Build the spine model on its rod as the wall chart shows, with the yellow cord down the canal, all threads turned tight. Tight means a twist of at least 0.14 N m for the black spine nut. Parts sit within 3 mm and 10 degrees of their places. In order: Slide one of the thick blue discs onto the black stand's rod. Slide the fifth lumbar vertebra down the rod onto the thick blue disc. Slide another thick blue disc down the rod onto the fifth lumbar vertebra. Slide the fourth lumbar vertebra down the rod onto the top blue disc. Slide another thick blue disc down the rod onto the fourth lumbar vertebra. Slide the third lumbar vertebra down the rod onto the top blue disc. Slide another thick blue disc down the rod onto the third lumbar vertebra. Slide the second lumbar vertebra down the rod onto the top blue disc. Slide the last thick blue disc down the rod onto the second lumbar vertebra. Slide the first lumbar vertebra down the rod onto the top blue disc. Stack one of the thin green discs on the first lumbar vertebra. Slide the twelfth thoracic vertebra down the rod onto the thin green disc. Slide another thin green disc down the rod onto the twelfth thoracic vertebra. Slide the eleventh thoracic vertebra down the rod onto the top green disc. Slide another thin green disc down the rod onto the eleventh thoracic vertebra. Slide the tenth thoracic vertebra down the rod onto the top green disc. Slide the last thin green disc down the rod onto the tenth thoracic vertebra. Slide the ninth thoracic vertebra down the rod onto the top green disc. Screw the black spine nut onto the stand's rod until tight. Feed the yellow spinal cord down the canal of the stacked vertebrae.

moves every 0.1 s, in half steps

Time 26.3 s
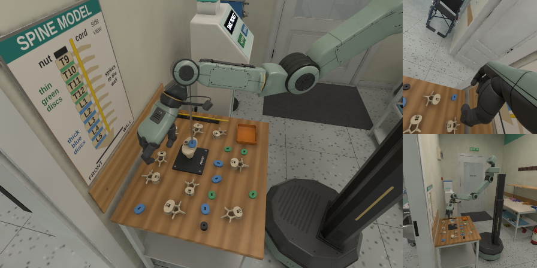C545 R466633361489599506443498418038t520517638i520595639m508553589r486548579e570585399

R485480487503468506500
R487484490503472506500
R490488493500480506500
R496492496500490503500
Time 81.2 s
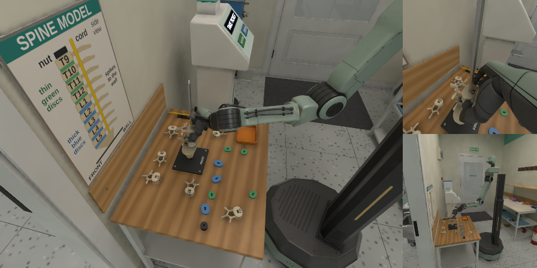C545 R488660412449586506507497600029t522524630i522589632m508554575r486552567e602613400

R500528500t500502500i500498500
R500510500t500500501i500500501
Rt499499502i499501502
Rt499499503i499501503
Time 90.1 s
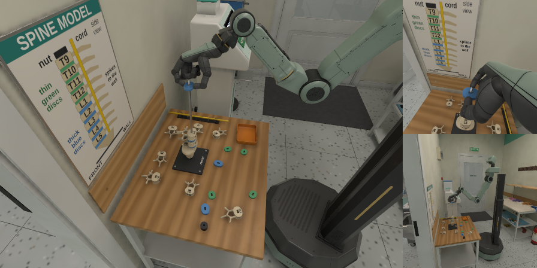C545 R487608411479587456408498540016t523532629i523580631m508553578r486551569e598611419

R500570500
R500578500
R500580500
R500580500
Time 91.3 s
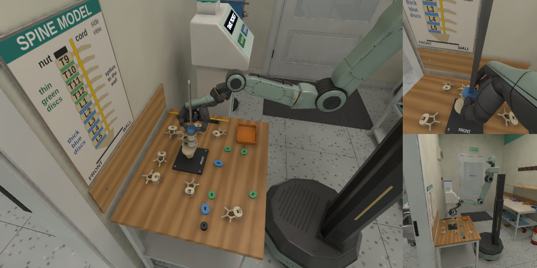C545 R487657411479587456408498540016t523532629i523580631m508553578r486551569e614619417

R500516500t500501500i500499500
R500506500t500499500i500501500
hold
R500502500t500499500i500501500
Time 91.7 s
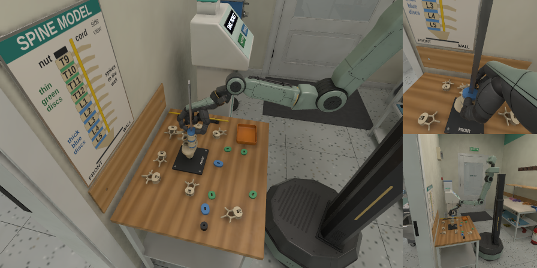C545 R487660411478587456408497540017t523531629i523581631m508553578r486551569e614619417

Rt500499500i500501500
Rt500497500i500502500
hold
Ri500502500m500500501r500500501
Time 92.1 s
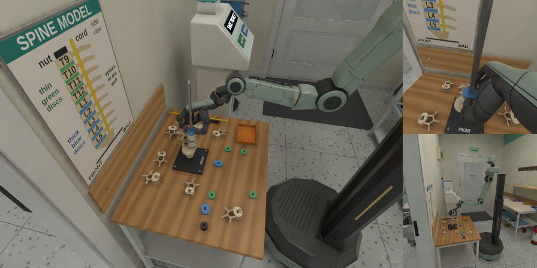C545 R487660411478587456408497540021t523528629i523583631m508553578r486551569e614619417

R501498504t500501500m500499505r500498505
R508490517m500500507r500498507
R515484536t499499500i499502499m500500507r500498508
R521486557504500499500t499495500i499505499m500500506
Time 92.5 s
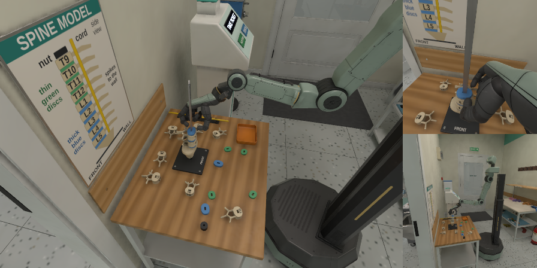C545 R490658417478587457408497540022t522528629i523585631m508553586r486548577e615619418

R524494571510500496500t498492504i498508503m500500504r500500503
R521514577516502493500t497493505i498508506m500500503r500500502
R517536578523502489500
R511550575529500486500t498497503
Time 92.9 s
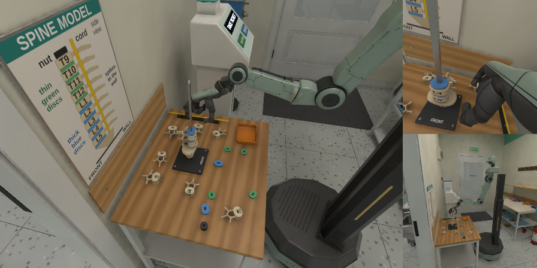C545 R494663435484594469409497540034t519520634i521594636m508553589r486548580e616619421

R511556572530500488500
R511560570531500487500
R511562570531500487500t501500500
R510562568533500488500
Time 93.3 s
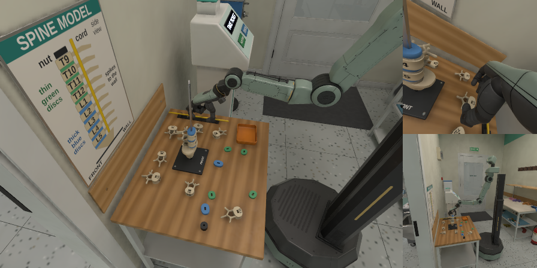C545 R497677452494599492408498539035t520519635i520594636m508553589r486548580e613618423

R511562567533500488500t501500500
R510558562530500488500
R509552555527500491500
R508540543521498493500
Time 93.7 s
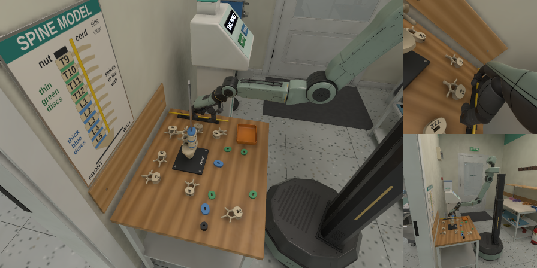C545 R500689466502599512408498538035t520519635i520594636m508553589r486548580e609616425

R506528530516498496500
R503514514509500497500
hold
hold
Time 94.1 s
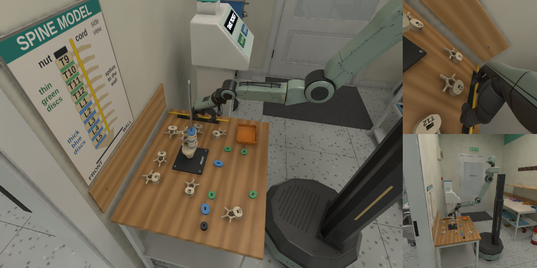C545 R501692469504598517407497538035t520519635i520594636m508553589r486548580e607615426

R500500500
R497502500
R485512493
R471522487500498500500
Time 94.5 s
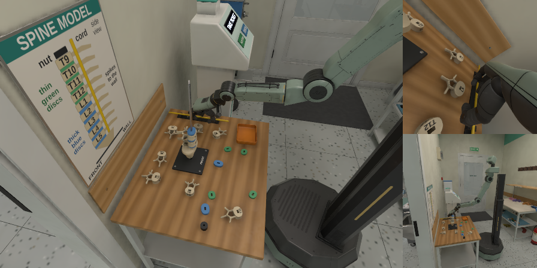C545 R498694468504598517407497538035t520519635i520594636m508553589r486548580e606614426

R469534485
R475542488501498501500
R487538493
R499528499t501502497i501498497
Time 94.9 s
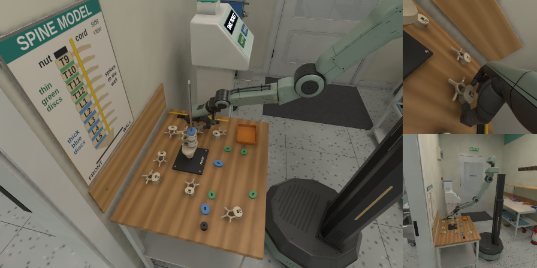C545 R494702466504598518407497536035t520519635i521594636m508553589r486548580e597610427

R503516500t502505494i502495494
R501508499t502508494i502492495
R500502500t501507496i501496497
Rt499499502i499500500
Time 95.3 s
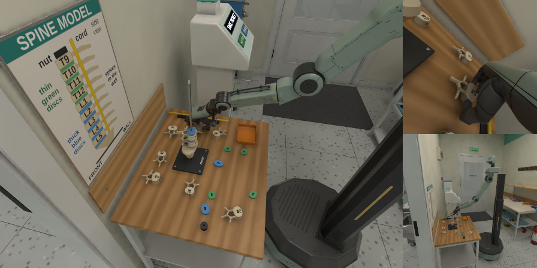C545 R494704466503598518407497536028t522524629i522589631m508553589r486548580e596609428

Rt499500502i500497499m500500498r500500498
Rt500504502i501494499m500500496r500500496
Rt501507500i501493499
Rt501507497i501493497m500500496r500500496
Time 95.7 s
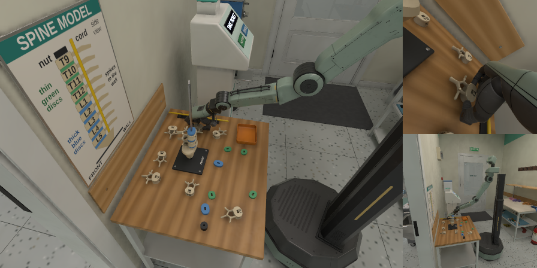C545 R494704466503598518407496536027t521524632i522588631m508553586r486548576e596609428

Rt501508495i501493497m500500496r500500497
Rm500500496r500500497
Rm500500496r500501497
R500490500t501507498m500500496r500501497
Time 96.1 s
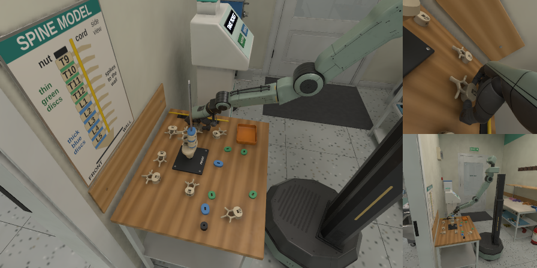C545 R494704466503598518407497536027t522525629i522588630m508553581r486549572e596609428

R500478500
R500466500m500500497r500501497
R500454497
R507444485499506499500m500501498r500501498
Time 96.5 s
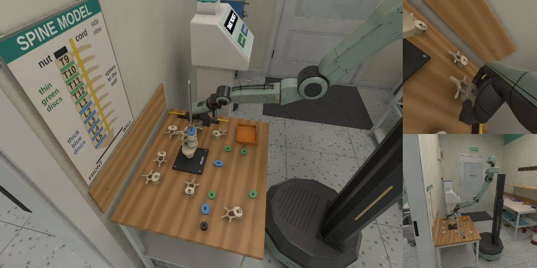C545 R494695465503598518407497537027t522524629i522588630m508553577r486550569e600612426

R519438471499510499500
R531450448501516499500m500501499r500502499
R543470426501524499500
R550488416501528499500
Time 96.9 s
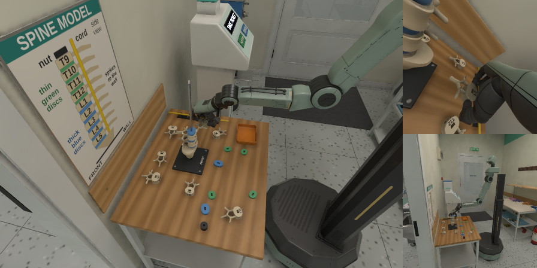C545 R502685452506598517414496550027t522524629i522588630m508554576r486552568e610617419

R553498413501528499500
R553504413500528497500
R553508413500526497500
R553510413499526499500
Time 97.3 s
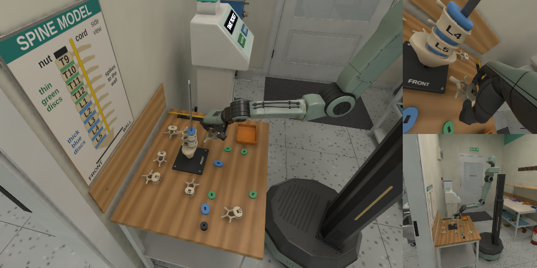C545 R514686433509598516426496567027t522524629i522588630m508554576r486552568e619621412

R553512413499528499500
R553512413499526499500
R554514415499526499500
R554516415500526497500
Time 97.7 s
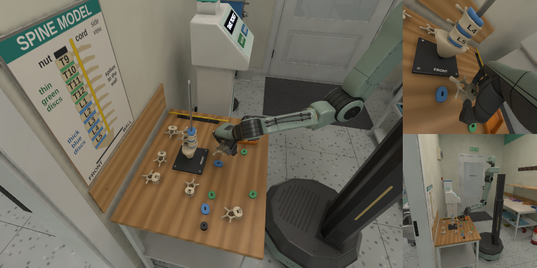C545 R526689414512598513441496581027t522524629i522588630m508554576r486552568e623622407

R554518415500526497500
R554516415499526499500
R553518416499526499500
R539532440499518499500
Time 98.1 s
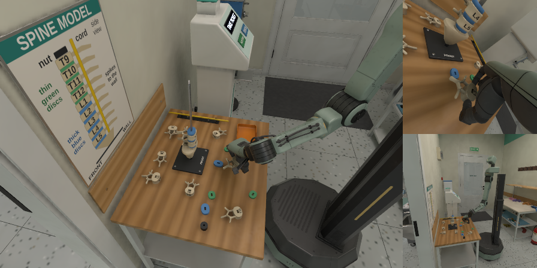C545 R538693396514598511457496590027t522524629i522588630m508554576r486552568e623621401

R519552474499508499500
R504554493
R500540497t500506498
R500522500t500503499i501497499
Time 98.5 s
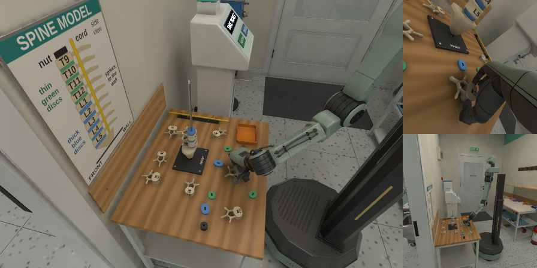C545 R540703394515598510459497591027t522525629i522588630m508554576r486552568e621620398

R501510501t500499500i500500501
Ri500501500
Rt500499500
R500500500t500499500i500501500
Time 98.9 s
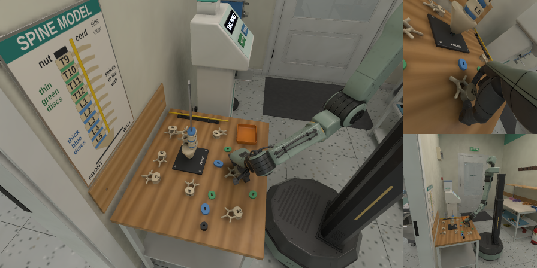C545 R540704394515598510459497591030t522523629i522590631m508554576r486552568e620620398

Rt499498502i499501502
Rt497496503i499503505
Rt499496504
Rt499498503i499501502m500499505r500498505
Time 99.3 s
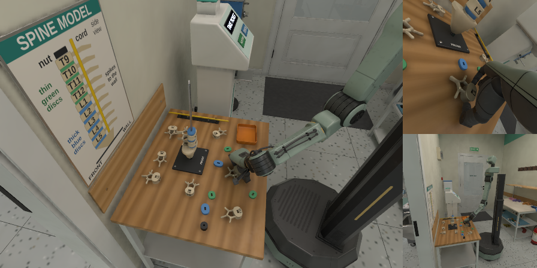C545 R540704394515598510459497591035t520519633i521593635m508554576r486552568e620620398

R500484500m500498509r500499506
R500462500m500498509r500499506
R504448499497502506500t500500501i500501501m500500507r500499506
R506444497495500513500m500500505r500498505
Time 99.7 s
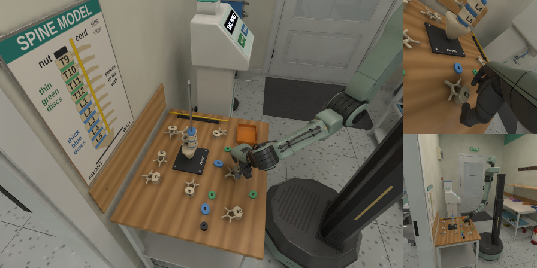C545 R540695393511599508460497591034t520519634i521593636m508552586r487550576e624621400

R509458497491500520500r500498505
R511478497488500528500m500500502
R513494499487500532500
R514500497485500534500
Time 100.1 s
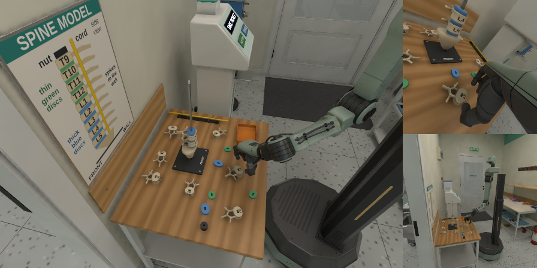C545 R541691392490600499460497592035t520519635i521594636m508552589r487548580e636624406

R514502497485498534500
R514504497485498534500
R514504497485500534500
R514506497485500534500
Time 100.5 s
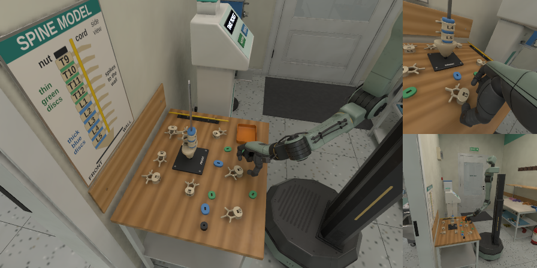C545 R543691391465593488460497592035t520519635i521594636m508552589r487548580e650625414

R513506499485498531500
R513506499487498529500
R510506499490500524500
R508504500491500517500
